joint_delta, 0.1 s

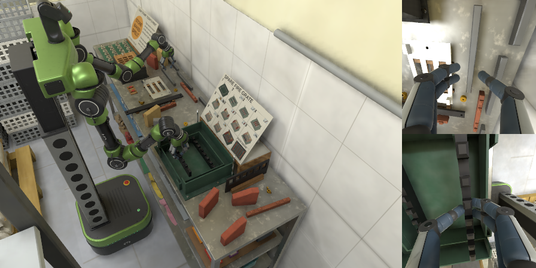R joints 29 0 136 16 -105 160, 397 -366 100, -10 0 -99, -99 0 10, 8, tips 0 -15 144, 12 11 146, -12 10 146. L joints 21 40 74 12 -81 159, 691 438 96, -9 1 -100, 100 -2 -9, 32, tips 0 25 145, 12 -24 147, -12 -24 147. Torso joints 608. Base. Camera 20 -1278 1247, 34 61 -71, 88 -48 1

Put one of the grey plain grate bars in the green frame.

R500503503501495502492t500516492i500487494m500482491 L500490467502545496501t500500500i500500500m500500500 B500500500
